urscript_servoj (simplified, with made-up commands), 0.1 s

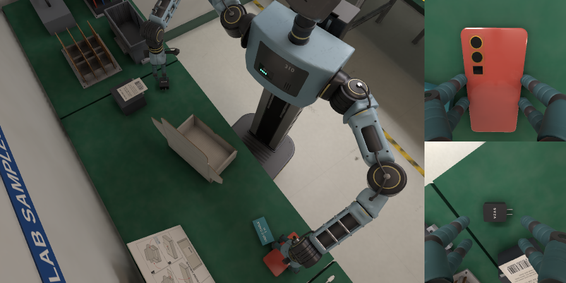R joints 61 114 -75 127 91 -73 -31, 289 -451 111, -1 0 -100, 69 72 -1, 68, tips 19 -42 131, 19 42 131, -19 42 131, -19 -42 131. L joints 95 57 -124 73 -78 63 91, 512 424 14, 0 0 -100, 18 98 0, 70, tips 19 41 130, 19 -45 131, -19 -45 131, -19 41 131. Torso joints 683. Base. Camera 734 222 1102, -31 -25 -91, -67 74 2
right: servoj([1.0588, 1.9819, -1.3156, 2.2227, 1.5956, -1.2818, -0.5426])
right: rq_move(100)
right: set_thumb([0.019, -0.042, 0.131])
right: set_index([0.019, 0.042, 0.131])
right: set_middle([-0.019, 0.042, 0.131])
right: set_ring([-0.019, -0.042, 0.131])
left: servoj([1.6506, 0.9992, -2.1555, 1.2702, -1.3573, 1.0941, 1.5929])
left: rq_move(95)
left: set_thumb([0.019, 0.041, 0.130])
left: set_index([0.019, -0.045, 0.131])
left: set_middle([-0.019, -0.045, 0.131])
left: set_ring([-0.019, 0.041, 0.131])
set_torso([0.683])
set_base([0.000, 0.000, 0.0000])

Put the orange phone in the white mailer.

right: servoj([1.0593, 1.9863, -1.3170, 2.2247, 1.5964, -1.2795, -0.5449])
right: rq_move(99)
right: set_index([0.019, 0.043, 0.131])
right: set_ring([-0.019, -0.043, 0.131])
left: servoj([1.7349, 1.0409, -2.1439, 1.3309, -1.3749, 1.1774, 1.6135])
left: rq_move(129)
left: set_thumb([0.019, 0.017, 0.127])
left: set_index([0.019, -0.006, 0.123])
left: set_middle([-0.019, -0.006, 0.123])
left: set_ring([-0.019, 0.005, 0.123])
set_base([0.000, 0.000, 0.0003])
